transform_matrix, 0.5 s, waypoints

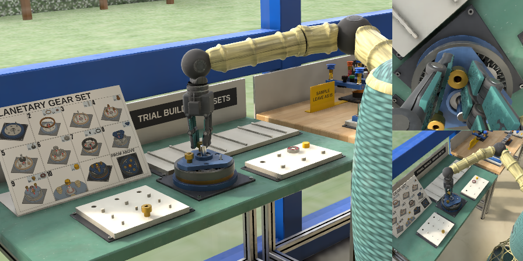R 767 -199 110, 0 0 -100, -94 -33 0, 23. Camera -224 1076 615, 59 -75 -28, -79 -61 -6
matrix: 0.333 -0.943 -0.003 0.767 -0.943 -0.333 0.003 -0.199 -0.004 0.002 -1.000 0.110; gripper: 0.023

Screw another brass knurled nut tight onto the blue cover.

matrix: -0.591 -0.806 0.002 0.767 -0.806 0.591 0.004 -0.198 -0.005 0.001 -1.000 0.106; gripper: 0.013
